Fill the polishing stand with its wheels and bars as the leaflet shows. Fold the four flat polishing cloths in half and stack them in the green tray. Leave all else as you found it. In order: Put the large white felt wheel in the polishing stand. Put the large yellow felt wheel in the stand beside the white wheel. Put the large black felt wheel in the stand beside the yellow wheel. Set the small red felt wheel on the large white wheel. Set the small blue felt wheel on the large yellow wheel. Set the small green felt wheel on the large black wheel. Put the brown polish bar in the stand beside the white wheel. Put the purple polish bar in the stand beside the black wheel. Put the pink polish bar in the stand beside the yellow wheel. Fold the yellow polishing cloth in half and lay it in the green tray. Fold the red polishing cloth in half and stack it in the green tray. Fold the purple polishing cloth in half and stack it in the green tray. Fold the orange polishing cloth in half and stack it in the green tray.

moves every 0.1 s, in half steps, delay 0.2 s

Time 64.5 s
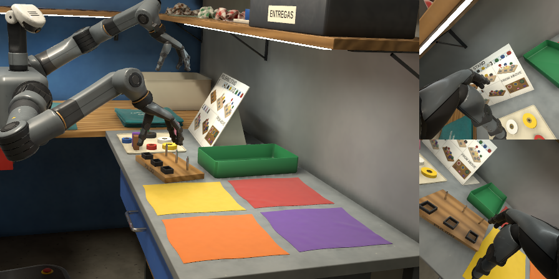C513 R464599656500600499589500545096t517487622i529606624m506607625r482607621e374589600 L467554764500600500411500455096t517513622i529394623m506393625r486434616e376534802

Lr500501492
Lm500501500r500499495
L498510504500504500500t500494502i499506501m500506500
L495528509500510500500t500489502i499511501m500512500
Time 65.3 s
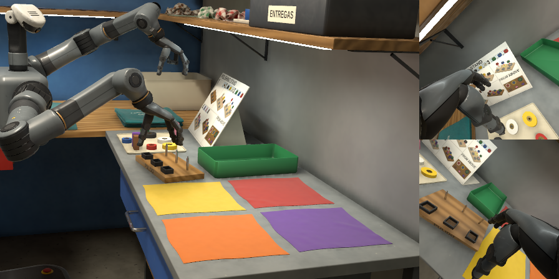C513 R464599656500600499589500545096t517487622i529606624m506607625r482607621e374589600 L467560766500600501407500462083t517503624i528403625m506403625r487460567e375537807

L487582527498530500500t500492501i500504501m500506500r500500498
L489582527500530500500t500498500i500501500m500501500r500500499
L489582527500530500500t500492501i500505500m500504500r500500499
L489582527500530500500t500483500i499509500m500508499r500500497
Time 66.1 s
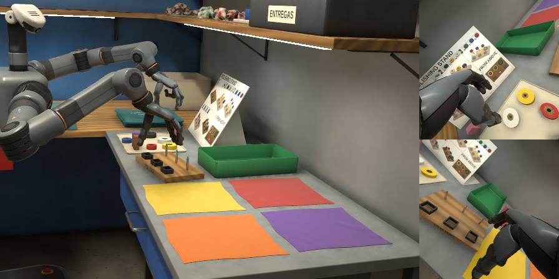C513 R464599656500600499589500545096t517487622i529606624m506607625r482607621e374589600 L461595777500600501400500506058t517488625i527413625m506414624r487460565e364559829

L497560506500506500500
L500542502
L500524500
hold
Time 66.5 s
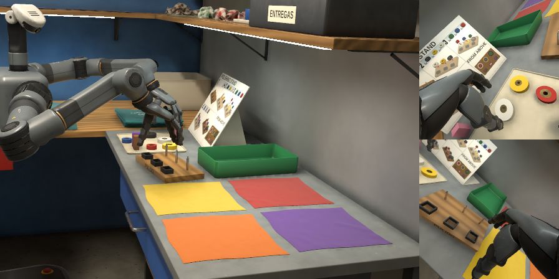C513 R464599656500600499589500545096t517487622i529606624m506607625r482607621e374589600 L460612780500600500401500515075t517499624i528408625m506407624r487460567e362567832

hold
L498500500
L498508500
L500520500
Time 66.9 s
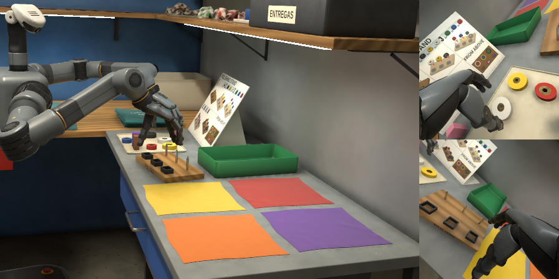C513 R464599656500600499589500545096t517487622i529606624m506607625r482607621e374589600 L460615780500600500401500515075t517499624i528408625m506407624r487460567e362568832

L500532500
L500540500
L498542498
L498542498
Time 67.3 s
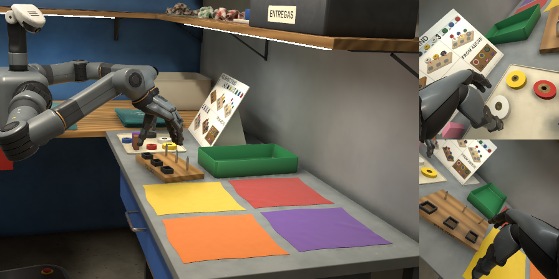C513 R464599656500600499589500545096t517487622i529606624m506607625r482607621e374589600 L460619780500600500401500515075t517499624i528408625m506407624r487460567e362570832

L500532498
L500518500
L500508502
hold
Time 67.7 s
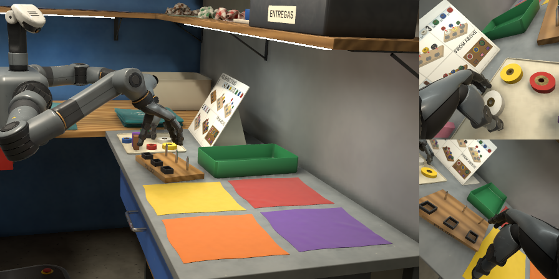C513 R464599656500600499589500545096t517487622i529606624m506607625r482607621e374589600 L460627779500600500401500515075t517499624i528408625m506407624r487460567e362573832

hold
hold
hold
Lm500502501
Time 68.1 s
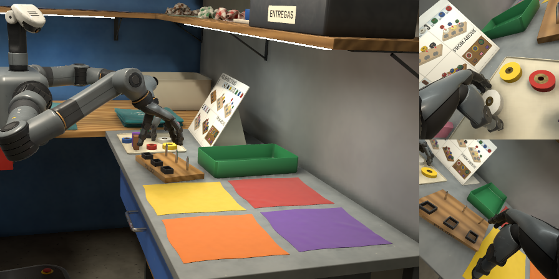C513 R464599656500600499589500545096t517487622i529606624m506607625r482607621e374589600 L460628779500600500401500515075t517499624i528408625m506407624r487460567e362574832

Lt500497499i500503499m500505500
Lt500497500i500503500
Lt500496500i500504500m500505500
Lt500495500i499505500m500505500
Lm500505500
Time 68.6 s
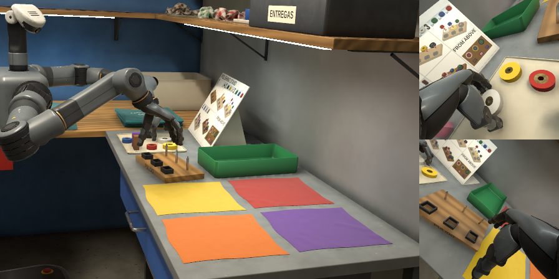C513 R464599656500600499589500545096t517487622i529606624m506607625r482607621e374589600 L460628779500600500401500515070t517497624i528410625m506411625r487460567e362574832

Lt500496500i500504500m500505500
Lt500496500i500505500m500505500
Lt500495500i500505500m500505500
Li500505500m500505500
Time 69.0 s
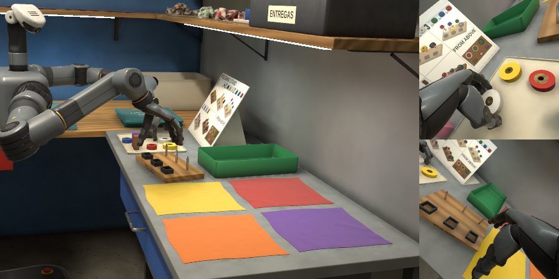C513 R464599656500600499589500545096t517487622i529606624m506607625r482607621e374589600 L460628779500600500401500515059t517492624i527415625m506418625r487460567e362574832

Lt500501500i500505500m500501500
Li500505500
Lt500499500i500500499m500501500
Lt500492500i500501500m500503499r500500499
Lt501485499i500503500m500506499r500500497
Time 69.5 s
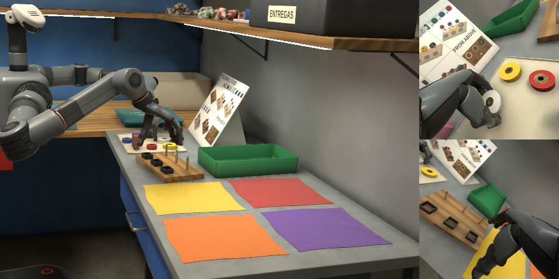C513 R464599656500600499589500545096t517487622i529606624m506607625r482607621e374589600 L460628779500600500401500515054t517491624i526421625m506421625r487460567e362574832

Lt501482498i499507499m500508498
Lt501484498i499508499r500500497
Lt501484498i499509499m500510498r500500497
Lr500500497
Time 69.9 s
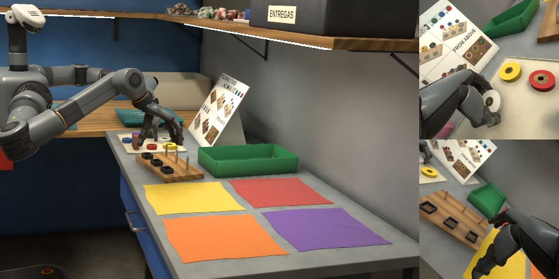C513 R464599656500600499589500545096t517487622i529606624m506607625r482607621e374589600 L460628779500600500401500515050t517488624i526421625m506421625r487460565e362574832

Lm500510498r500500497
hold
Lt501483498r500500497
L498486500
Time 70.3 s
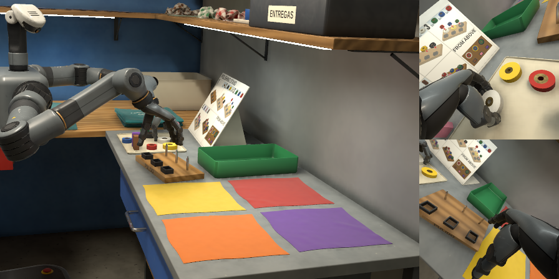C513 R464599656500600499589500545096t517487622i529606624m506607625r482607621e374589600 L460628779500600500401500515050t517488624i526422625m506422625r487460561e362574832

L498466500
L500440498500500502500r500499498
L500422496
L502416486
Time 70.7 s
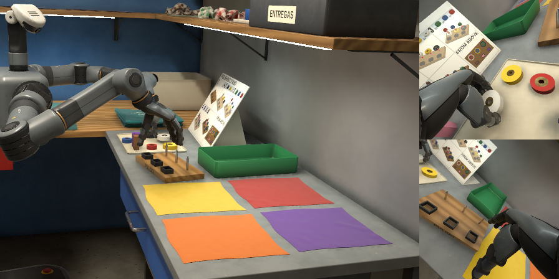C513 R464599656500600499589500545096t517487622i529606624m506607625r482607621e374589600 L460623779500600500401500515050t517488624i526422625m506422625r487460558e362572832

L503418472502502500500r500498499
L504432450502504500500
L506452432500506500500
L507472420500506500500
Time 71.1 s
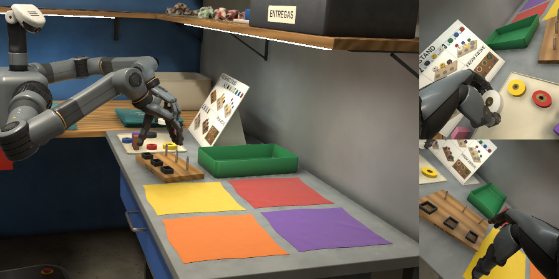C513 R464599657500600499589500545096t517487622i529606624m506607625r482607621e374589600 L461606775500600500401500516050t517488624i526422625m506422625r487458557e364565830

L508488414500506500500
L508498412500506500500
L508500412500506500500
L508500412500508500500
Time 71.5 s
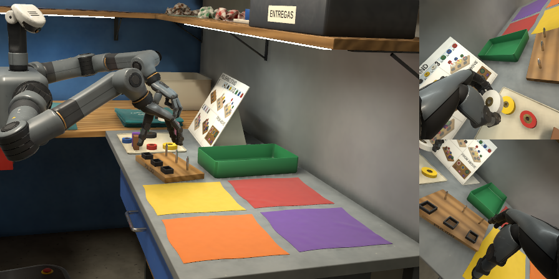C513 R464599656500600499589500545096t517487622i529606624m506607625r482607621e374589600 L462601757499600500402499521050t517488624i526422625m506422625r486457556e372561823

L508500412498508500500
L508500412498506500500
L508500414500506500500
L508500414500506498500
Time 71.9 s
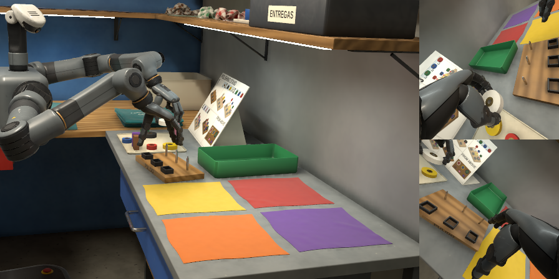C513 R464599656500600499589500545096t517487622i529606624m506607625r482607621e374589600 L465601738499600500403499526050t517488624i526422625m506422625r486457556e381560812

L506502414500506498500
L505510422500506500500
L506524436498506500500
L504532462
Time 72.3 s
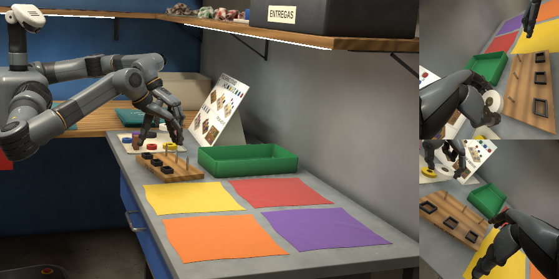C513 R464599656500600499589500545096t517487622i529606624m506607625r482607621e374589600 L467601720499600501405499530050t517488624i526422625m506422625r486457556e387559798

L502532486
L500518498
L498506500
hold
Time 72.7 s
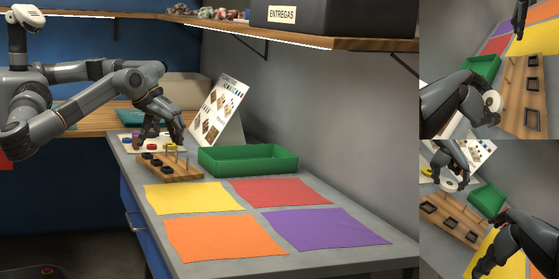C513 R464599656500600499589500545096t517487622i529606624m506607625r482607621e374589600 L468607713499600500405499532050t517488624i526422625m506422625r486457556e390562791

hold
hold
L500504500
L500508500
L500510500
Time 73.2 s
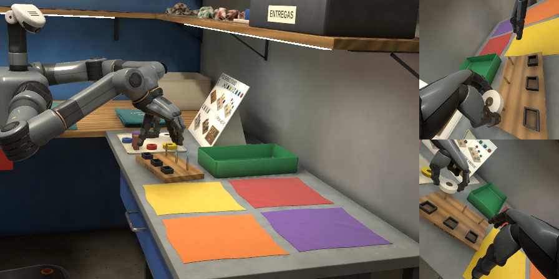C513 R464599656500600499589500545096t517487622i529606624m506607625r482607621e374589600 L467608712499600500405499532050t517488624i526422625m506422625r486457556e390562791

L498512500
L498512500
L500510502500500498500
L500510502
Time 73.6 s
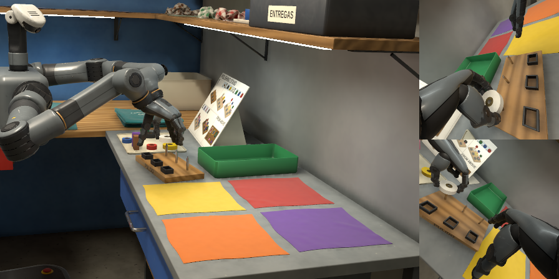C513 R464599656500600499589500545096t517487622i529606624m506607625r482607621e374589600 L467609712499600500405499532050t517488624i526422625m506422625r486457556e390563791

L500512500
L500512500
L500510500
L500510500
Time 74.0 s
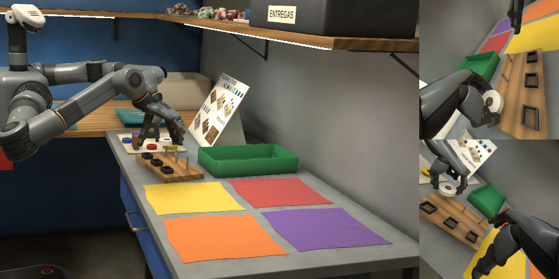C513 R464599656500600499589500545096t517487622i529606624m506607625r482607621e374589600 L467612713500600500405500532050t517488624i526422625m506422625r486457556e390564791

L500512500
L500512500
L500510502
L500510502
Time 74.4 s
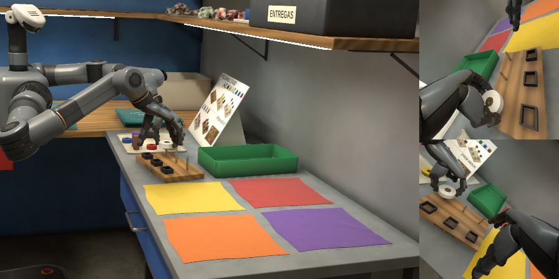C513 R464599656500600499589500545096t517487622i529606624m506607625r482607621e374589600 L467615712500600500405500532050t517488624i526422625m506422625r486457556e390565791

L500512500
L500512500
L500510500
L500510500
